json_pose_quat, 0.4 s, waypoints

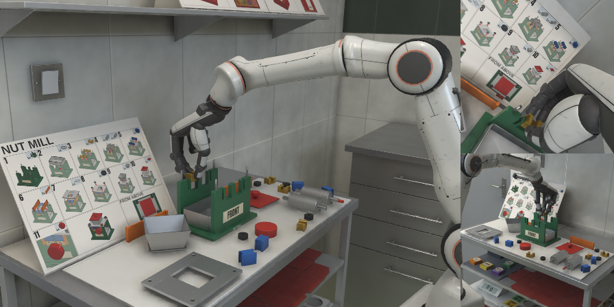R 729 156 146, 0 -8 -100, 98 19 -1, 14, tips 22 49 176, 34 84 178, 8 84 178, -14 61 79, -31 60 72. Base. Camera -190 907 530, 69 -67 -27, -69 -72 2
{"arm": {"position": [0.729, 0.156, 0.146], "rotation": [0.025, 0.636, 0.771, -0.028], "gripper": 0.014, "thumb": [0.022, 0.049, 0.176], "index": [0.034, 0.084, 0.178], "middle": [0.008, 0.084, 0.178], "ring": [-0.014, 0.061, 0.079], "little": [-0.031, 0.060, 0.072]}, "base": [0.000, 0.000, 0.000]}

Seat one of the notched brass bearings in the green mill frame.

{"arm": {"position": [0.729, 0.156, 0.124], "rotation": [0.034, 0.637, 0.770, -0.012], "gripper": 0.000, "thumb": [0.023, 0.066, 0.171], "index": [0.032, 0.073, 0.174], "middle": [0.008, 0.077, 0.175], "ring": [-0.014, 0.062, 0.079], "little": [-0.030, 0.059, 0.073]}}
